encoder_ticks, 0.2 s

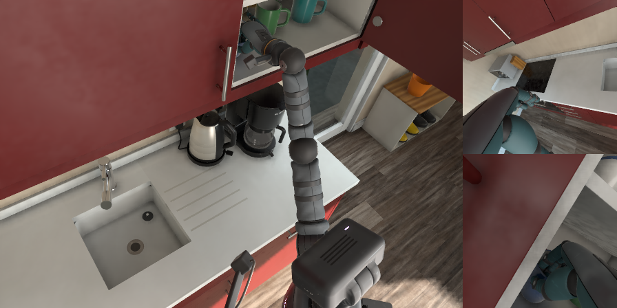R joints 154 49 -81 39 -142 83 -164, 386 -582 863, 48 -41 -78, 44 -65 62, 0, tips 19 44 123, 21 65 129, 4 53 120, -13 52 117, -36 121 88. L joints 161 15 -107 28 112 -115 13, 370 184 827, 0 0 -100, -100 0 0, 96, tips 15 12 123, 21 -106 124, 4 -106 125, -13 -107 122, -28 -104 102. Torso joints 849. Camera 319 309 1484, 2 -63 -78, -98 -16 10
3796,2606,1130,2489,436,2988,177,0,19,44,123,21,65,129,4,53,120,-13,52,117,-36,121,88,3881,2216,833,2366,3327,735,2201,96,15,12,123,21,-106,124,4,-106,125,-13,-107,122,-28,-104,102,849

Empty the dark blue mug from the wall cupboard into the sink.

3797,2606,1130,2492,436,2988,178,0,15,65,113,21,56,127,5,50,118,-11,43,111,-37,121,89,3882,2218,833,2367,3327,735,2201,96,15,12,123,21,-106,124,4,-106,125,-13,-107,122,-28,-104,102,849
